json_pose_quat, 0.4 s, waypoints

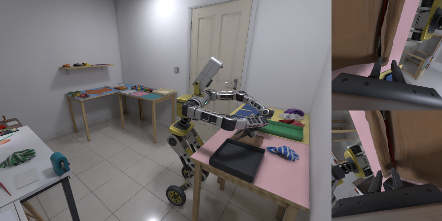R 389 -33 819, -66 10 -74, 73 -13 -67, 26. L 415 145 826, -67 10 -74, -73 13 67, 26. Base. Camera 482 -1255 1429, -49 81 -34, 86 51 -2
{"right": {"position": [0.389, -0.033, 0.819], "rotation": [0.270, -0.714, -0.603, 0.234], "gripper": 0.026}, "left": {"position": [0.415, 0.145, 0.826], "rotation": [0.241, 0.601, -0.713, -0.270], "gripper": 0.026}, "base": [0.000, 0.000, 0.000]}

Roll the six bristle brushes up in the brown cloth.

{"right": {"position": [0.413, -0.036, 0.829], "rotation": [0.270, -0.713, -0.603, 0.235], "gripper": 0.029}, "left": {"position": [0.440, 0.142, 0.836], "rotation": [0.218, 0.608, -0.722, -0.247]}}
